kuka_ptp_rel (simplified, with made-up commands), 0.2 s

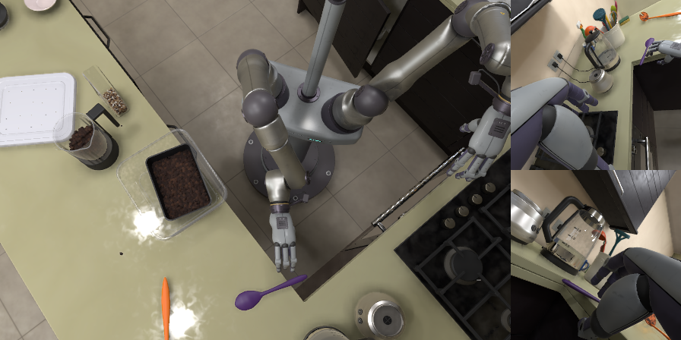R joints -36 52 111 20 -61 -24, 607 98 13, 68 27 -68, 64 24 73, 48, tips 18 22 137, 26 94 138, 6 79 138, -16 95 134. L joints -11 -27 91 -23 81 1, 235 412 333, 0 0 -100, -100 0 0, 106, tips 17 12 136, 28 -115 137, 5 -116 138, -18 -116 134. Camera 675 12 1228, -25 -8 -96, -31 95 0

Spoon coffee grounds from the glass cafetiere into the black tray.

R: PTP_REL {A1 2.30, A2 1.59, A3 2.73, A4 -9.33, A5 -7.72, A6 4.91}
R: GRIP(51.2)
R: SET_thumb({thumb_x 0.3, thumb_y 4.0, thumb_z 0.4})
R: SET_index({index_x -0.7, index_y -6.0, index_z 0.3})
R: SET_ring({ring_x 0.7, ring_y -7.8, ring_z 0.1})
L: PTP_REL {A1 -0.10, A2 -0.01, A3 0.02, A4 -0.06, A5 0.02, A6 0.08}
